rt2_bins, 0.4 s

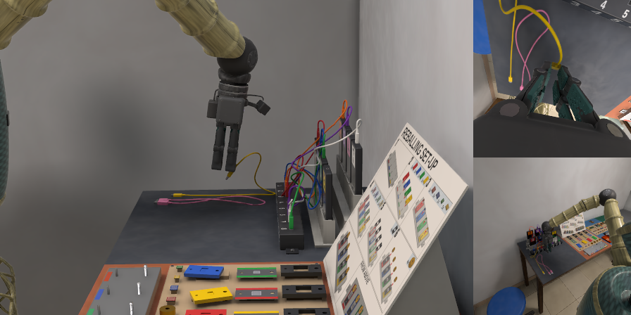R 655 -261 113, -14 4 -99, -27 -96 0, 15. Base. Camera 284 -1889 521, 23 94 -23, 97 -24 -3

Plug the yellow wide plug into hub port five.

0 155 81 122 112 73 130 237 128 128 128
